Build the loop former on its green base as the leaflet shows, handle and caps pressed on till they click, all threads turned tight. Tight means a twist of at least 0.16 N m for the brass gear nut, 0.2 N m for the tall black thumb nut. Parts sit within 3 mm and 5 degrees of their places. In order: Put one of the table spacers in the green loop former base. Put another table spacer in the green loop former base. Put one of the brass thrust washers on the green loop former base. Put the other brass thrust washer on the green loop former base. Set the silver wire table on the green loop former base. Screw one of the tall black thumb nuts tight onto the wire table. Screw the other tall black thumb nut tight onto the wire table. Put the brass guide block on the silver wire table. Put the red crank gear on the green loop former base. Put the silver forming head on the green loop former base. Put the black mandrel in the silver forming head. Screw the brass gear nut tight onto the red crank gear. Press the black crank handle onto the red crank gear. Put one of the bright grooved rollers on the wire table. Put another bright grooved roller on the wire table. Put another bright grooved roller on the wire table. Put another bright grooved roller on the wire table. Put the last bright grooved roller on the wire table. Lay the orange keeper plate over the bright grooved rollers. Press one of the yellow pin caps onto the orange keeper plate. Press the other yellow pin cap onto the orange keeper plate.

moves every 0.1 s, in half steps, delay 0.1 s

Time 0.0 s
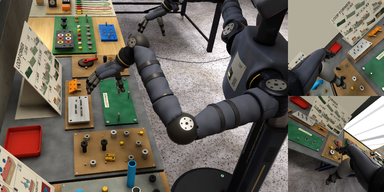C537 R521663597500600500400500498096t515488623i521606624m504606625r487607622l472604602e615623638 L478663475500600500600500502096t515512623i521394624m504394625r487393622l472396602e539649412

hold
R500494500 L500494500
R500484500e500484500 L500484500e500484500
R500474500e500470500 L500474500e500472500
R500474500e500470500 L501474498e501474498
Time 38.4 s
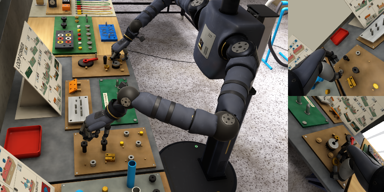C537 R480723622500600500415499447015t517525606i517567607m506544574r490540567l479539559e552640687 L472693443500600500600500503036t515479625i524427625m506427625r490460566l479461560e574655425

Rt500502499i500498499m500500497r500500497l500500497
R501500503l501500497
R502486501t500504500i500497500m500500497r500500497
R499466497m500500497r500500497l501501498
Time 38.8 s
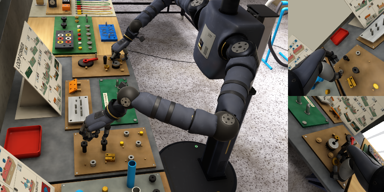C537 R480723622500600500415500447014t517526606i517566607m506544572r490540564l479539557e552640687 L472693443500600500600500503036t515479625i524427625m506427625r490460566l479461560e574655425

R502444481i500496499m500500497l500500498
R504434460t501504499i501495499m500500497r500500497l500500498
R505446428i501495498m500500497r500500497l500500498
R505466402m500500497
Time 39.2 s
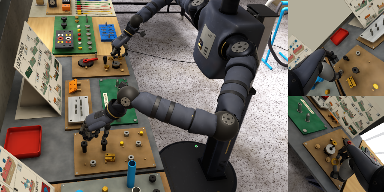C537 R481713619500600500415499447013t517526607i517565608m506544568r491540561l479539555e553638688 L472693443500600500600500503036t515479625i524427625m506427625r490460566l479461560e574655425

R506484389t500502499i501497499r499501499l500501499
R507494388m500500501r499502500l500501500
R509498387e415538444
R509498387l500500501e414536433
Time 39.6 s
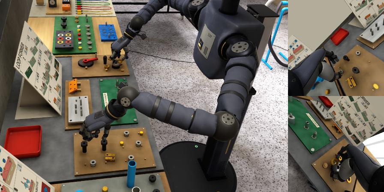C537 R482708597500600500415500447013t517527607i518565608m506544566r490541559l479540553e539645681 L472693443500600500600500503036t515479625i524427625m506427625r490460566l479461560e574655425

R508498386m500500501r500500501e416540423
R508500386e421540416
R509500388e426534408
R510500391
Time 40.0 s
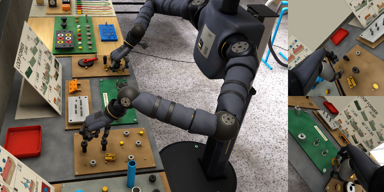C537 R483708572500600500415500447013t517527607i518566608m506544567r490542560l478540554e520653665 L472693443500600500600500503036t515479625i524427625m506427625r490460566l479461560e574655425

R507504403498500499500
R506506420497500497500
R504510445497500497500
R503512468498500495500
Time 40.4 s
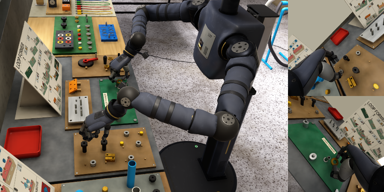C537 R485709550502600499415501447013t517527607i518566608m506544568r490541560l478540554e508660644 L472693443500600500600500503036t515479625i524427625m506427625r490460566l479461560e574655425

R501508487
R500502496
R500500500
hold
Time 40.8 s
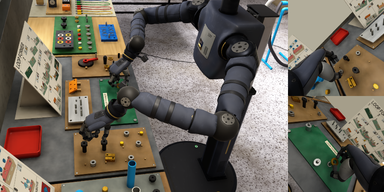C537 R485710547504600498415502447013t517527607i518566608m506544568r490541560l478540554e508661642 L472693443500600500600500503036t515479625i524427625m506427625r490460566l479461560e574655425

hold
R499500502
R499502502
R499504502
R499506502
R499506502
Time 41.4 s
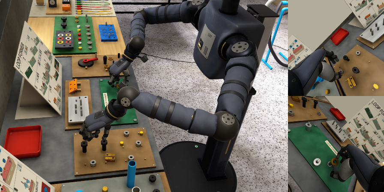C537 R484711547504600498415502447013t517527607i518566608m506544568r490541560l478540554e508661643 L472693443500600500600500503036t515479625i524427625m506427625r490460566l479461560e574655425

R500506500
R500506500
R501508498
R500508500
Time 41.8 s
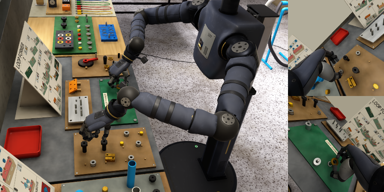C537 R484712547503600498415502447013t517527607i518566608m506544568r490541560l478540554e508662643 L472693443500600500600500503036t515479625i524427625m506427625r490460566l479461560e574655425

R500508500
R500510500
R500512500
R500514500
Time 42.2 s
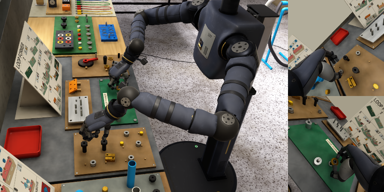C537 R484715547504600498415502447013t517527607i518566608m506544568r490541560l478540554e509663643 L472693443500600500600500503036t515479625i524427625m506427625r490460566l479461560e574655425

R500514500e500500500
R500514500
R500514500
R502514501
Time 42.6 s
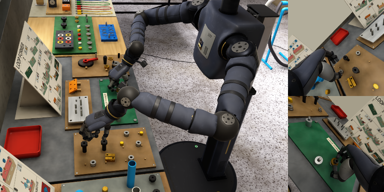C537 R484718547504600498415502447013t517527607i518565608m506544568r490541560l478540554e509664643 L472693443500600500600500503036t515479625i524427625m506427625r490460566l479461560e574655425

R500514500
R500512500
R500508500
hold
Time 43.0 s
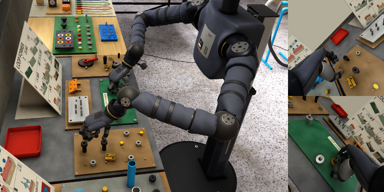C537 R484720547504600498415502447013t517527607i518566608m506544568r490541560l478540554e509665642 L472693443500600500600500503036t515479625i524427625m506427625r490460566l479461560e574655425

hold
hold
Rt500501499i500498499
Rt500499500i500500501
Rt500498500i500502500
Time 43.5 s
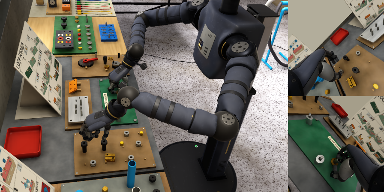C537 R484721547503600498415502447013t517527607i518565608m506544568r490541560l478540554e509665642 L472693443500600500600500503036t515479625i524427625m506427625r490460566l479461560e574655425

Rt500497500i500503500
Rt499496500i499505499
Rt499494500i499508499m500500503r500500502l500499502
Rm500500505r500498503l501498503
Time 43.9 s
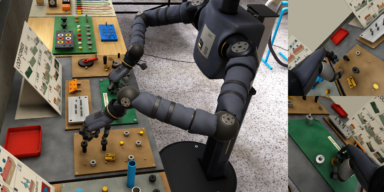C537 R484721547503600498415502447017t517524607i518568608m506544568r490541560l478540554e509665642 L472693443500600500600500503036t515479625i524427625m506427625r490460566l479461560e574655425

Ri499504500m500500505r500499505
Rr500499503l501499502
Rm500500502r500500502l500500502
Rr500500501
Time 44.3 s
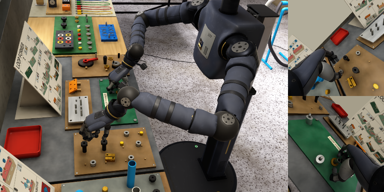C537 R484721547503600498415502447025t516519607i516575608m506544573r490540565l479538558e509665642 L472693443500600500600500503036t515479625i524427625m506427625r490460566l479461560e574655425

hold
R503494499501500503500l500501501
R503484499502500505500
R499466508503504508500
R494444524502510505500
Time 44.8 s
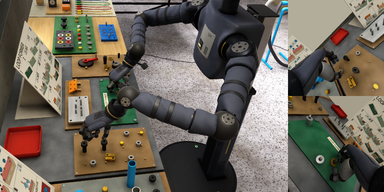C537 R484718547501600499415500448025t516519607i516575608m506544574r490540566l478539560e509665642 L472693443500600500600500503036t515479625i524427625m506427625r490460566l479461560e574655425

R490440548502520501500
R484456572501530498500e513470547
R480476587500538500500e522476555
R478490591500540500500e528484556
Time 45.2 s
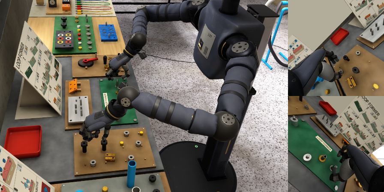C537 R482708559500600500407500463025t516519607i516575608m506544574r490540566l478539560e510660648 L472693443500600500600500503036t515479625i524427625m506427625r490460566l479461560e574655425

R480498592500540500500e532488553
R480500593500540500500
R480500593501542498500
R478500593501542498500
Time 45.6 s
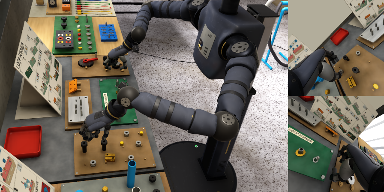C537 R478707579499600499400499492025t516519607i516575608m506544574r490540566l478539560e517657660 L472693443500600500600500503036t515479625i524427625m506427625r490460566l479461560e574655425

R478502593500540500500
R478502593502540501500
R480500593502540501500e530480532
R480500592500540500500e529478530
